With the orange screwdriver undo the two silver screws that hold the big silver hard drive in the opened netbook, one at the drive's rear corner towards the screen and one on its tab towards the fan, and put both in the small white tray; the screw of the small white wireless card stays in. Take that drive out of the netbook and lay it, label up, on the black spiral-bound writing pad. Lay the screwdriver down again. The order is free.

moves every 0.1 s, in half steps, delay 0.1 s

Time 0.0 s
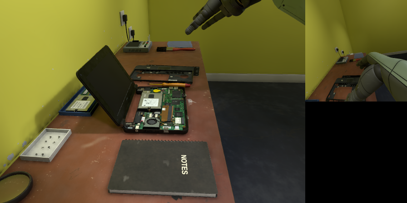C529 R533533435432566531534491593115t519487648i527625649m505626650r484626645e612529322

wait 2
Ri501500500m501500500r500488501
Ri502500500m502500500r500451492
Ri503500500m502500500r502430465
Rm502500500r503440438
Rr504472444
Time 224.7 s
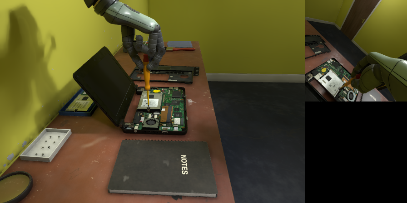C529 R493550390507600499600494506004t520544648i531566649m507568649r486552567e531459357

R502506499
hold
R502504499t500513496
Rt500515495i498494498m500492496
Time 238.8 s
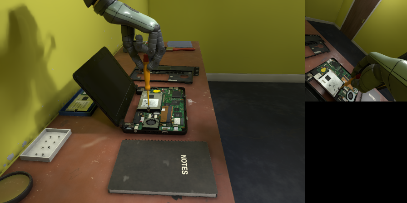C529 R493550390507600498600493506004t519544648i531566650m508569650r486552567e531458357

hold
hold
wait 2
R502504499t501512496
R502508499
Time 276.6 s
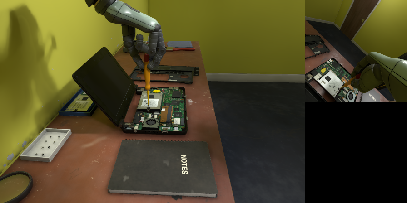C529 R493550390507600498600494505004t520544648i530566650m508569650r486552567e532459357

hold
R501502502
hold
R500500500
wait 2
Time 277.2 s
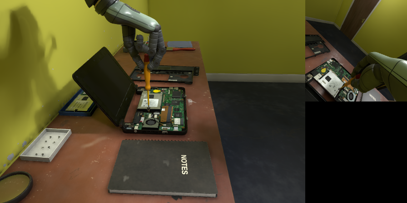C529 R493550391507600498600494505004t520544648i530566650m508569650r486552567e532459358

hold
R500502500
R500504500
hold
Rt501514495m500492496
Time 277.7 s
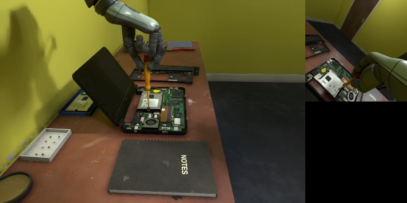C529 R493550391506600499600494505004t520544648i530566650m508569650r486552567e531458358

Rt501515495i498492497
Rt501517494m500491496
Ri498491496
hold
R502504499500498500500
R502504499500488500500
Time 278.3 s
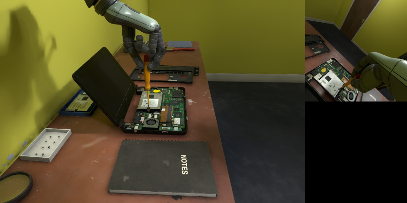C529 R493550391507600498600494505004t520544648i531566650m508569650r486552567e531458358

R501502498500476500500
R501504498500462500500
R501504498502452499500
R501504496502446499500
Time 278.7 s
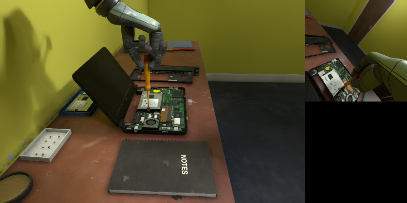C529 R493550391507600500596493527004t520545648i531566650m508569650r486552567e536465353

R503504495500444500500
R503502497501446502500
R503504497502446501500
R503504497502446499500
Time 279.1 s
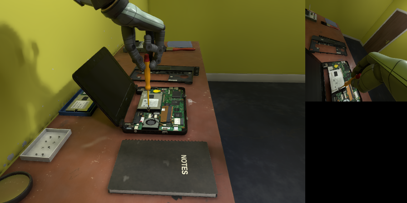C529 R493550390506600503577494563004t520545648i531566650m508569650r486552567e549478345

R503504497500444500500
R503504497500444500500
R504504499501446502500
R504504499501446502500
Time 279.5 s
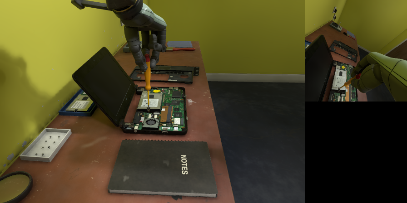C529 R494550390505600505545493589004t520545648i531566650m508569650r486552567e562487339

R504504499502446499500
R504504499502444499500
R503504497501444502500
R504504499501446502500
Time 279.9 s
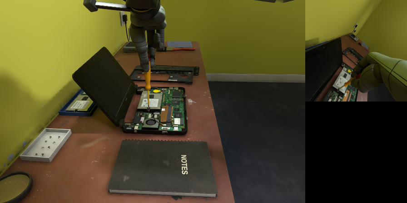C529 R494550390503600507506493600004t520545648i531566650m508569650r486552567e577493336

R504504501500446500500
R504502499498446501500
R504502499499446502500
R504504501501446502500
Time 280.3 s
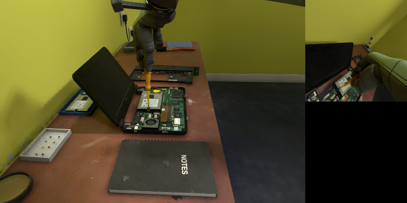C529 R494550390500600507466493594004t520545648i531566650m508569650r486552567e590496334

R504504501500446500500
R504504501500446500500
R504504501499446502500
R504504501498450501500
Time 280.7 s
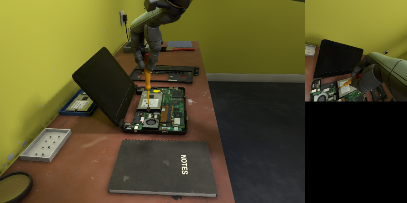C529 R495550390497600507432493573004t520545648i531566650m508569650r486552567e598497333

R502504501500452500500
R502504501500452500500
R502504501498452501500
R502504501498452501500
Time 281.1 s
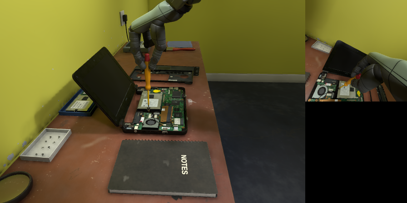C529 R495550390495600506410493543004t520545648i531566650m508569650r486552567e600497333

R502504501498452501500
R501504502498450501500
R501504502498446501500t501517494i498492497m499491495
R501502502500444500500
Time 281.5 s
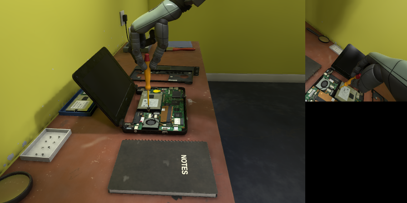C529 R495550391493600503401492507004t520545648i531566650m508569650r486552567e597496337

R501502502499446498500
R501502502498446499500
R501502504498446499500
R499502502499446498500
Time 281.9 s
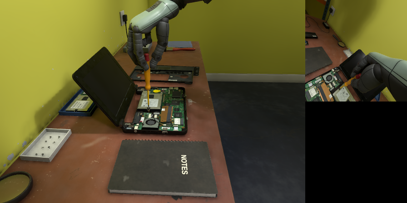C529 R495550391492600500406493466004t520545648i531566650m507569649r486552567e589494345

R499502502499446498500
R499502502498444501500
R499502502498444501500
R499502502499446498500
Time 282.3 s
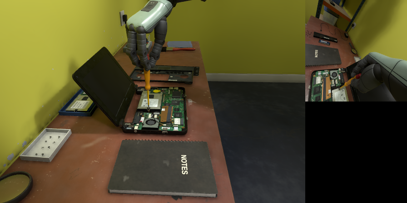C529 R495550392493600497428493431004t520545648i531566650m507569649r486552567e580490356

R498502501499446498500
R498502501499446498500
R498502501499446498500
R498502501499446498500
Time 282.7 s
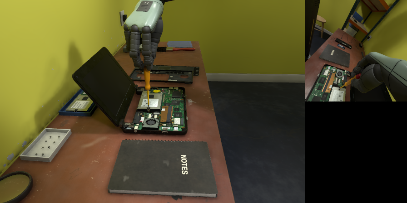C529 R495550392495600495461493408004t520545648i531566650m507569649r486552567e568482366

R498502501499448498500
R498502501500448500500
R498502501502446499500
R496502499501450498500
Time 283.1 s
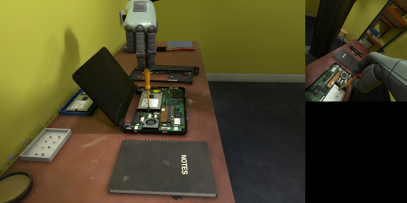C529 R494550392497600493501493400004t520545648i531566650m507569649r486552567e555472373

R498502499499460498500
R498502501500472500500
R500502500
hold
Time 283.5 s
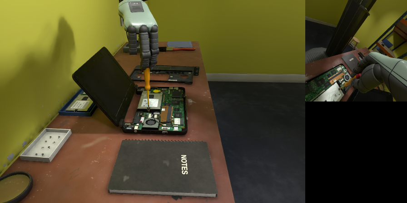C529 R494550392499600493528493404004t520545648i531566650m507569649r486552567e543460377

hold
hold
R498498501
R498492501
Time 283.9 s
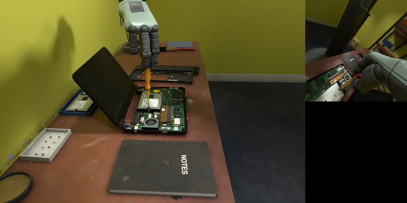C529 R494550392500600493528493404004t520545648i531566650m507569649r486552567e543459377

R500492500500506500500
R502494499500514500500
R502494499500526500500
R504496499500538500500
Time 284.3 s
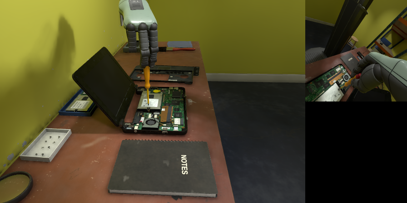C529 R494549392499600493520494402004t520545648i531566650m507569649r486552567e546463376

R504498499500548500500
R504500501500556500500
R504500499500558500500
R504500499499558502500
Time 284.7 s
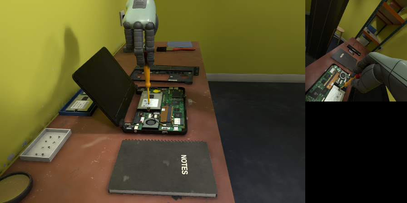C529 R494548392497600494482494402004t520545648i531566650m507569649r486552567e558474371

R503500497499560502500
R503502497500560500500
R501502498500558500500
R502500499501558502500
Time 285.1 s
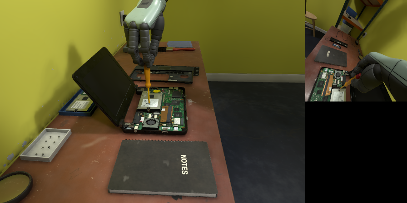C529 R495548391495600496441494420004t520545648i531566650m507569649r486552567e571485363

R503500497501558502500
R503502495501558502500
R501502498502558501500
R499500498502558499500
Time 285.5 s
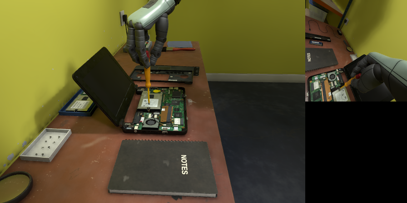C529 R495548391493600498412493453004t520545648i531566650m507569649r486552567e583492352

R499500496500558500500
R501502496501558502500
R501502496502558501500
R499502496502558499500
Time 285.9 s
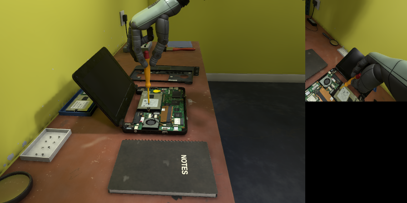C529 R495548390493600501400493496004t520545648i531566650m507569649r486552567e593496341

R499500496502556499500
R499500498502552499500
R498502499502550499500
R498502499502548499500
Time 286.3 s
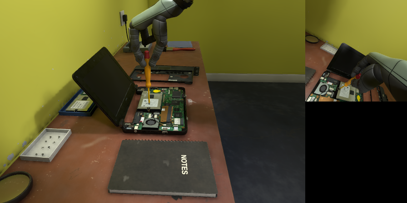C529 R495548390494600504407493537004t520545648i531566650m507569649r486552567e599497334

R498500499502548499500
R498500499502548499500
R497502497500550500500
R498500499500552500500
